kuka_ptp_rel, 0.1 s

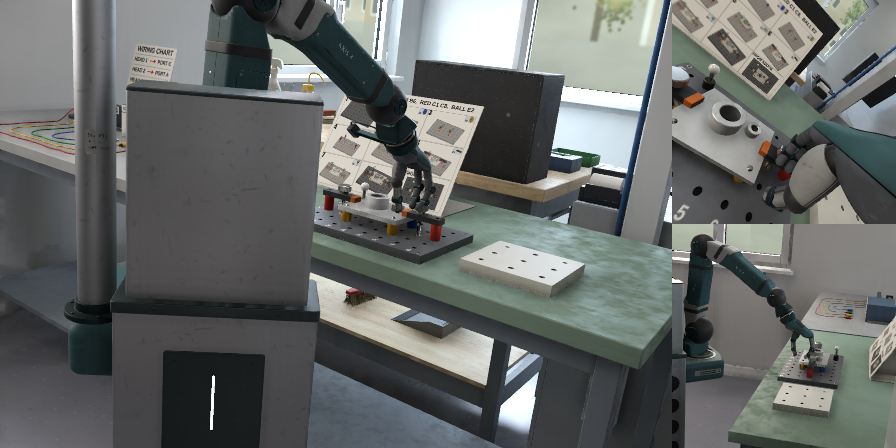R joints 52 -5 127 20 0, 341 -341 940, 0 0 -100, 61 -79 1, 31, tips 15 20 124, 20 66 124, 2 66 124. Torso joints 480. Base. Camera -975 -56 1272, 96 -10 -28, -8 -99 9

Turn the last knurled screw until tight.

PTP_REL {A1 1.12, A2 -2.54, A3 1.48, A4 1.10, A5 -0.14}
GRIP(39.5)
SET_base({forward -0.1, left 0.0, turn_left 0.06})
